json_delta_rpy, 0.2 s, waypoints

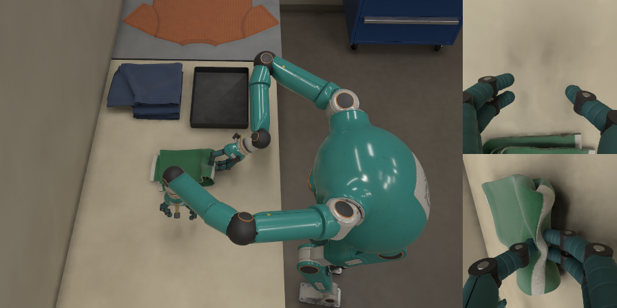R 541 -45 43, 73 12 -67, -66 -12 -74, 4, tips 0 -9 145, 12 11 146, -12 12 145. L 610 201 68, -1 0 -100, 99 16 -1, 59, tips 0 39 145, 12 -37 147, -12 -38 147. Base. Camera 291 1034 1651, 10 -57 -81, -99 -16 0

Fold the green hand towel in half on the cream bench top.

{"right": {"position": {"x": 1.0, "y": 23.9, "z": 0.0}, "rotation": {"roll": 0.4, "pitch": 0.3, "yaw": 2.0}, "grip": 0.00, "thumb": {"thumb_x": 0.0, "thumb_y": 14.7, "thumb_z": -7.1}, "index": {"index_x": 0.0, "index_y": -10.9, "index_z": -4.4}, "middle": {"middle_x": 0.0, "middle_y": -9.6, "middle_z": -3.4}}, "left": {"position": {"x": -8.4, "y": 26.9, "z": 0.0}, "rotation": {"roll": 0.0, "pitch": 0.0, "yaw": 2.0}, "thumb": {"thumb_x": 0.0, "thumb_y": -0.5, "thumb_z": 0.0}, "index": {"index_x": 0.0, "index_y": 0.3, "index_z": 0.0}, "middle": {"middle_x": 0.0, "middle_y": -0.2, "middle_z": 0.0}}, "base": {"forward": 1.0, "left": -4.4, "turn_left": -1.9}}
